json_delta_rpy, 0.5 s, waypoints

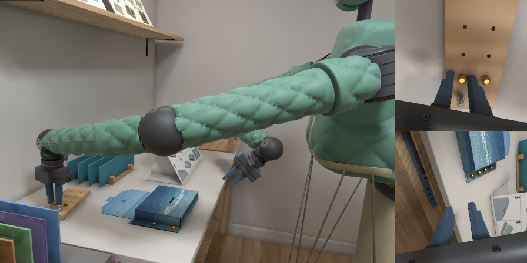R 449 -21 84, 71 -3 -71, 71 -3 71, 24. L 1018 244 35, 0 0 -100, -100 4 0, 23. Base. Camera 357 1085 517, 19 -96 -22, -98 -21 5

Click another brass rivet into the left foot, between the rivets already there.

{"right": {"position": {"x": -0.2, "y": 0.2, "z": 0.0}}, "left": {"position": {"x": 0.3, "y": -0.2, "z": -4.3}, "rotation": {"roll": 0.0, "pitch": 0.1, "yaw": 0.0}, "grip": 0.00}}
